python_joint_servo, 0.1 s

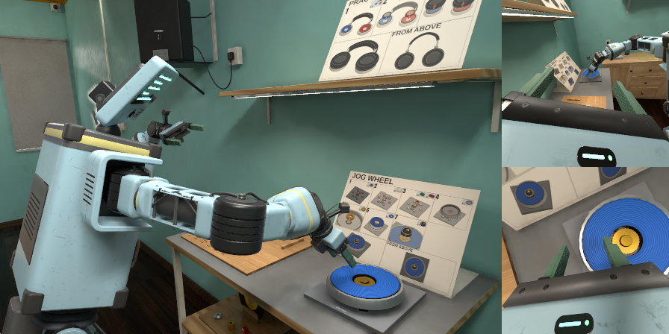R joints 95 81 -87 104 -121 51 47, 534 -501 87, 58 -11 -81, -19 -98 0, 65. L joints 75 52 -27 126 115 -46 142, 408 103 419, 19 -98 -7, -92 -15 -36, 110. Torso joints 459. Base. Camera -220 -1069 538, 60 78 -19, 78 -62 -5
right.servo_j([1.654, 1.405, -1.515, 1.823, -2.114, 0.895, 0.815])
right.gripper.move(0.065)
left.servo_j([1.315, 0.905, -0.466, 2.206, 1.999, -0.799, 2.481])
left.gripper.move(0.110)
torso.move(0.459)
base.move(0.000, 0.000, 0.000)

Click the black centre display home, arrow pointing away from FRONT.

right.servo_j([1.763, 1.403, -1.601, 1.935, -2.096, 0.909, 0.785])
right.gripper.move(0.076)
left.servo_j([1.324, 0.905, -0.465, 2.206, 1.999, -0.801, 2.486])
torso.move(0.457)
